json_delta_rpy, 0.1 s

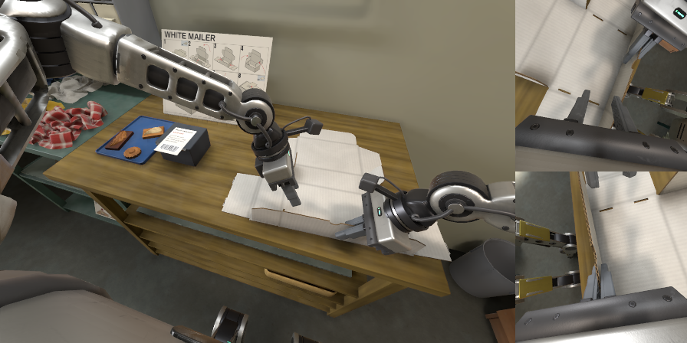R 355 -101 37, -2 50 -86, 100 5 1, 3. L 391 21 92, -2 -44 -90, -96 -23 14, 40. Base. Head 17 48. Camera 114 23 455, 64 19 -74, 29 -96 0

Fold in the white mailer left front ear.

{"right": {"grip": 0.01}, "left": {"position": {"x": -8.1, "y": 13.8, "z": 1.9}, "rotation": {"roll": 0.8, "pitch": 1.2, "yaw": 3.6}}}
